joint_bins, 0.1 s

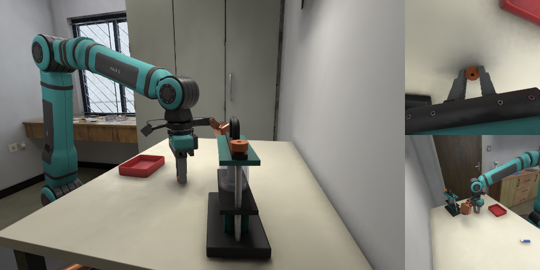R joints 8 7 102 0 71 -46, 708 -91 858, -1 0 -100, -62 79 0, 24. Camera 961 -565 1090, -36 91 -22, 93 36 -2

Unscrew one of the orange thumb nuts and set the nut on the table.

128 128 128 128 128 128 91
